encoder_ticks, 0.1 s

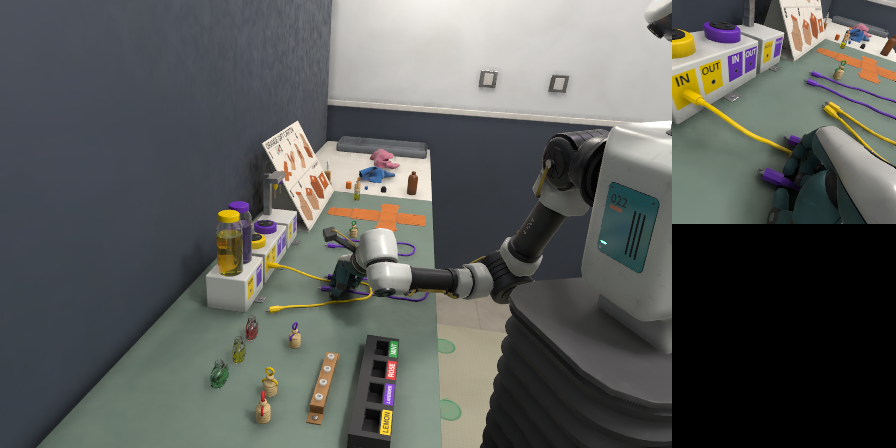R joints -2 25 110 -18 -95 114, 393 -463 -4, 40 -10 -91, -24 -97 0, 7, tips 18 31 106, 18 63 108, 6 43 74, -10 40 66, -21 39 59. Torso joints 299. Base. Camera 632 512 573, -22 -90 -37, -97 22 5
2031,2334,3294,1846,970,3344,7,18,31,106,18,63,108,6,43,74,-10,40,66,-21,39,59,299,0,0,2048

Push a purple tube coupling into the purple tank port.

2030,2332,3292,1846,971,3344,2,18,36,106,19,58,108,7,44,75,-10,40,66,-21,40,60,299,0,0,2048
